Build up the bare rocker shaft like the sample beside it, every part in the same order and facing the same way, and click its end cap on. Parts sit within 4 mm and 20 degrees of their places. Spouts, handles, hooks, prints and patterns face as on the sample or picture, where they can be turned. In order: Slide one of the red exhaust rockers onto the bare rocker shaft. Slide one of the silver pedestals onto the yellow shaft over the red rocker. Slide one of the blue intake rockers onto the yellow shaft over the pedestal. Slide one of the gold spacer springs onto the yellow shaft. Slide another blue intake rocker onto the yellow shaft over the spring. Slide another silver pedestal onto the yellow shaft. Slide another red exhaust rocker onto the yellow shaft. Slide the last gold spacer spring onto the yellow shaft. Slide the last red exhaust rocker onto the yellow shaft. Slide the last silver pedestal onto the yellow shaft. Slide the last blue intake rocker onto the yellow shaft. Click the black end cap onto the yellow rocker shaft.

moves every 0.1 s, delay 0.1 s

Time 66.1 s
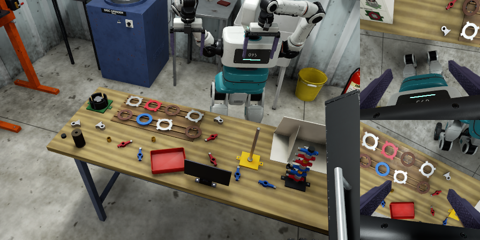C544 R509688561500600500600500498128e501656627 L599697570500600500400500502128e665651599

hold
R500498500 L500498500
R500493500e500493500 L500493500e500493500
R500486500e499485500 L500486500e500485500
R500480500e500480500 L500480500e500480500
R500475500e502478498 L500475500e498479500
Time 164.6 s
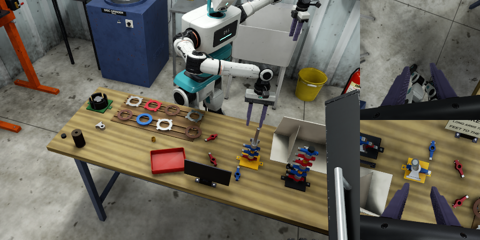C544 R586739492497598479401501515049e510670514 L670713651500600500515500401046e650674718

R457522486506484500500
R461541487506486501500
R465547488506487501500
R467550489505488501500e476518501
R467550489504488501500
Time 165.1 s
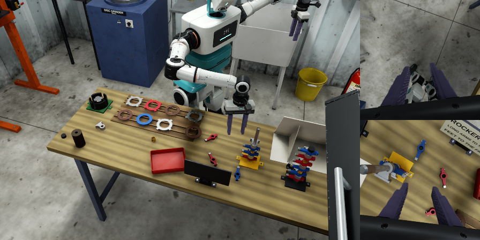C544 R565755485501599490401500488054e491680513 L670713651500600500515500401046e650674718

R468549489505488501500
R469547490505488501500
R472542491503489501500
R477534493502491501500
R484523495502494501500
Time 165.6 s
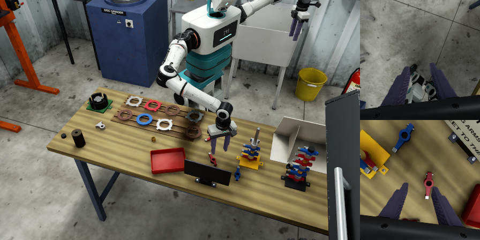C544 R547782479500600499406499465054e485689514 L670713651500600500515500401046e650674718

R491513497501497500500
R497506499
R499501500500499500500
R500500500
hold
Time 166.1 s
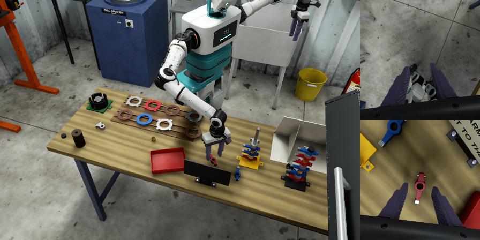C544 R544786478500600500408500462054e485691514 L670713651500600500515500401046e650674718

R500501500
R501509499500501500500
R501518499
R500519499500501500500
R500513500500501500460
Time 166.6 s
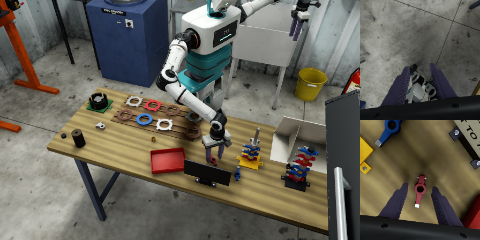C544 R545792477500600500407500463054e487693513 L670713651500600500515500401046e650674718

R500507500500500500460
R500503500500500500460
hold
R500500500500500500460
R500500500500500500470
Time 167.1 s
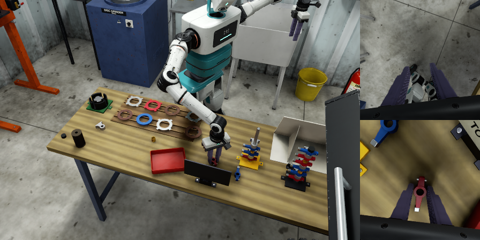C544 R545794477500600500407500463027e488694513 L670713651500600500515500401046e650674718

hold
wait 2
R501492500500499500500
R503483500500498500500e498491500
R508469499500495500500e499486500
R514458499500491500500e503485500
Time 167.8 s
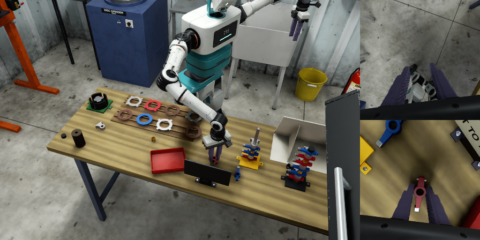C544 R547784477500600500409500458027e487690513 L670713651500600500515500401046e650674718

R522452499500486500500e509485498
R529451498500482500500e517485497
R533451497500480500500e523484497
R534452497500479500500e529483497
R534452497500479500500
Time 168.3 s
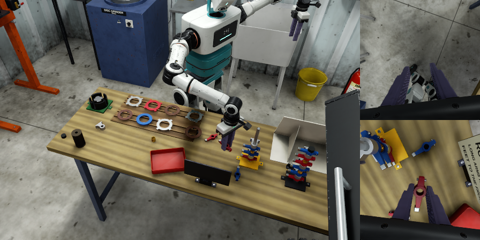C544 R564757476500600500430500428027e497682512 L670713651500600500515500401046e650674718

R534452497500479500500
R534454497500479500500
R533455498500479500500
R529460498500482500500
R524467498500485500500
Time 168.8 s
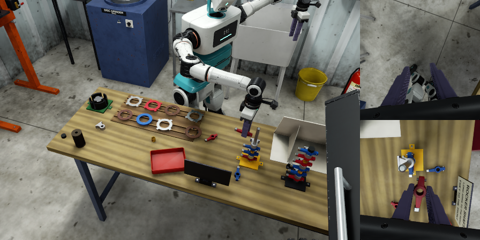C544 R580735475500600500459500409027e516673514 L670713651500600500515500401046e650674718

R516478498499490500500
R509487499499494500500
R504494500
hold
hold
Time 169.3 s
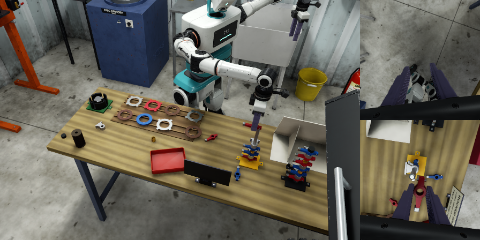C544 R585728475500600500469500405027e523670517 L670713651500600500515500401046e650674718

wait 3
R499500499
hold
R499500499
hold
hold
R506501503
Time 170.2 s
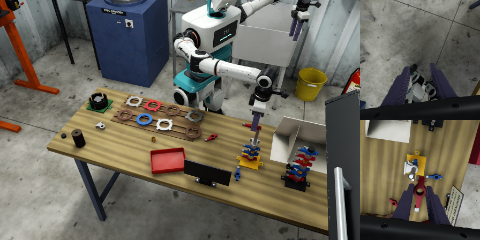C544 R585728475500600500469500405027e523671517 L670713651500600500515500401046e650674718

R512502507
R515503508
R514504508
R510505506
R507506503501500499500
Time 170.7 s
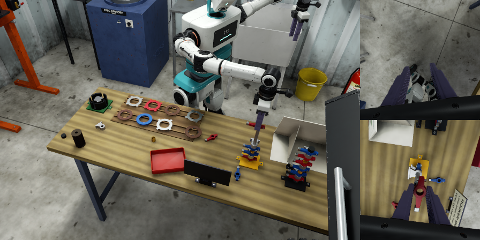C544 R591730479499600500469500405027e528671518 L670713651500600500515500401046e650674718

R503506501
R501507500
R500509500
R499512500
R499517500
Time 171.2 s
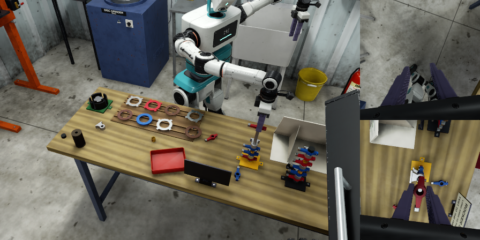C544 R592734479500600501469501405027e528674517 L670713651500600500515500401046e650674718

R500522500
R500529500
R500535500
R500536500
R500532500
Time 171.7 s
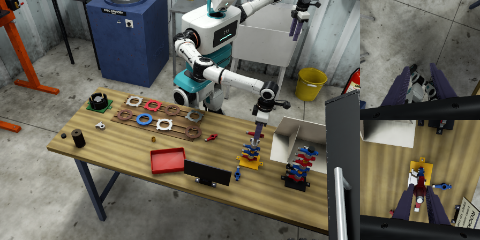C544 R592750479500600501469501405027e527681516 L670713651500600500515500401046e650674718

R500523500
R500514500
R500507500
R500504500499500500520
hold
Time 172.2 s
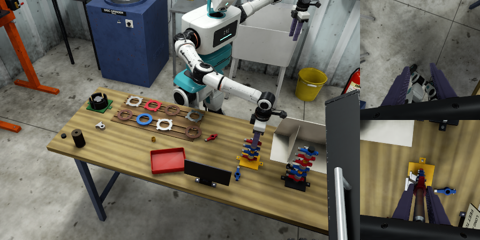C544 R592759479500600500469500405027e526685515 L670713651500600500515500401046e650674718

hold
hold
hold
hold
hold
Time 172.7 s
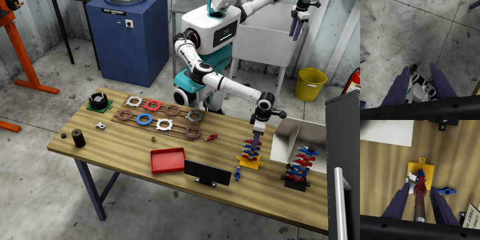C544 R592760479500600500469500405047e526685515 L670713651500600500515500401046e650674718

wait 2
R493497502e491494498
R484493506e480489495
R470489510500498500500e462489493
R458487514500496499500
R448493516500491497500
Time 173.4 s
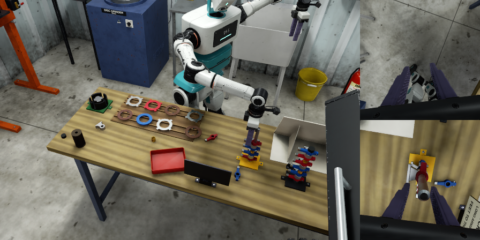C544 R580755483501600499472499404047e510680512 L670713651500600500515500401046e650674718

R443502516500484496500
R443510516500480495500
R444515515500478495500
R444517515501477495500
R444517516502476494500
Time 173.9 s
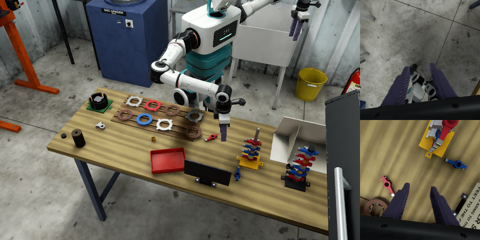C544 R546762491513599502513500401047e472685518 L670713651500600500515500401046e650674718

R444517516502476494500
R444517516502477495500
R445517516503477495500
R444517516503477495500e467510536
R444516516503476495500
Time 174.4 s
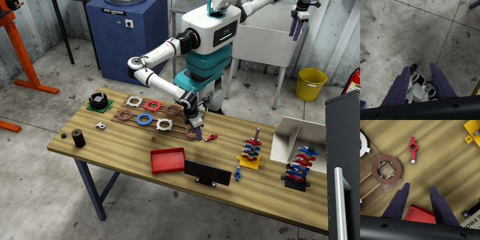C544 R517770499520597512550500414047e446691537 L670713651500600500515500401046e650674718

R444516517504476495500
R442517517505476496500
R442517517505476496500e487504521
R443516517505476497500e491505516
R445516516505477497500
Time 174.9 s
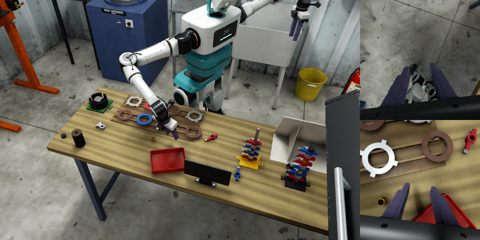C544 R486779508519594529583500444047e436694550 L670713651500600500515500401046e650674718

R451514514504480498500
R459511512504483499500
R471508508503488500500
R483505504502493500500
R492502502
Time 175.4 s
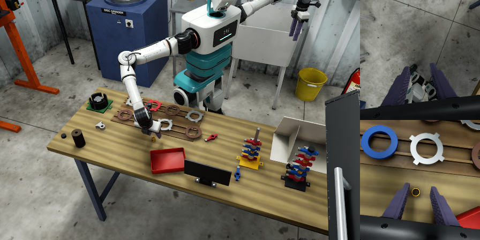C544 R466785513513591540595500469047e435694551 L670713651500600500515500401046e650674718

R498500501500499500500
R500500500
hold
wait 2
R500510499
R499519499
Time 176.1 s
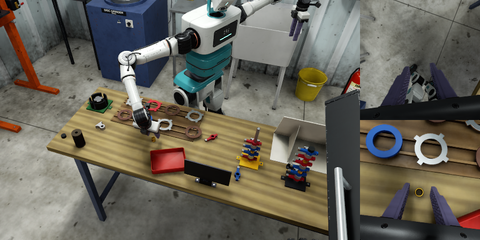C544 R466785513513591540595500469047e436693550 L670713651500600500515500401046e650674718

R499518499e504503493
R500513499499500501460e502505497
R501507500499500500460e501502498
R501503500500500500460
hold
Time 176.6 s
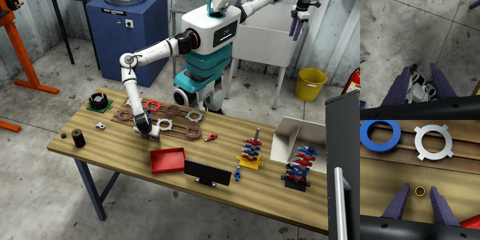C544 R465793513512591540595500469045e437694548 L670713651500600500515500401046e650674718

R500500500500500500460
R499500500500500500476
hold
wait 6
R501499501
hold
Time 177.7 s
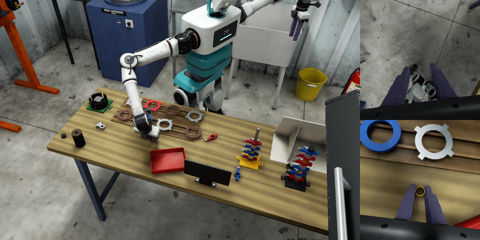C544 R465792513512591540595501469020e437694548 L670713651500600500515500401046e650674718

hold
hold
R502493499
R506483498500501500500
R516472496500504500500
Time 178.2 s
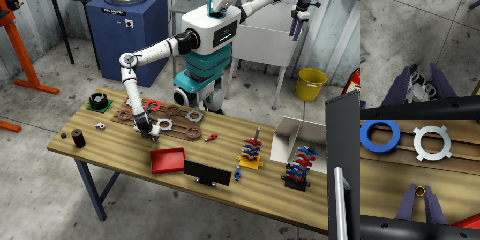C544 R467789512513591540595501469020e437694549 L670713651500600500515500401046e650674718

R528464492500507500500
R542464488501510500500e504502494
R553469484501513499500
R558472482500514499500
R558474483500514500500
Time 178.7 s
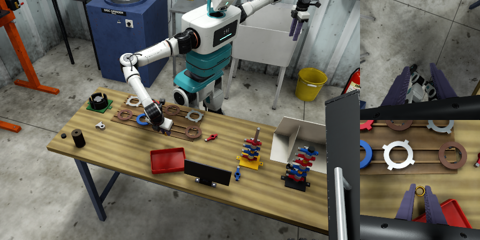C544 R491771506520591536587501450020e440693544 L670713651500600500515500401046e650674718

R558474483500515500500
R558474483500515499500
R558473482500515499500
R557473482500515499500
R557473482500514499500
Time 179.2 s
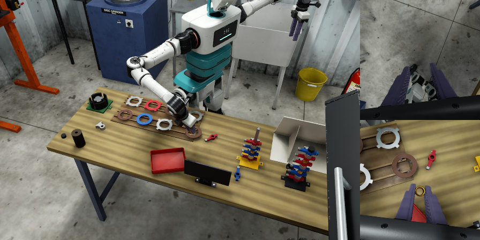C544 R523756497529591530570501428020e451690531 L670713651500600500515500401046e650674718

R557474482500514499500
R558474482500515500500
R557474483499515500500
R557474482499515499500e536484481
R556473482500514499500
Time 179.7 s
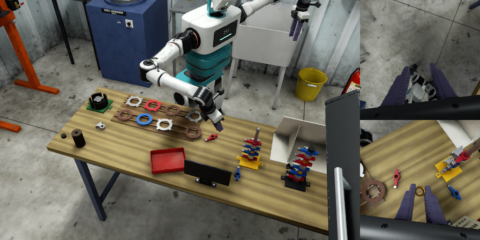C544 R555742488536591521548501412020e470683519 L670713651500600500515500401046e650674718

R556473482499514500500
R555475483499514500500
R548477484499513499500
R539482487500510499500
R526488491500507499500
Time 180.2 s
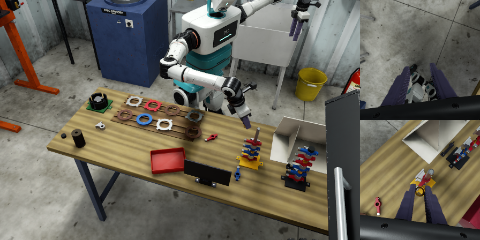C544 R584728479540591511524501403020e493676513 L670713651500600500515500401046e650674718

R516493495499504500500
R507496497499502500500
hold
hold
hold
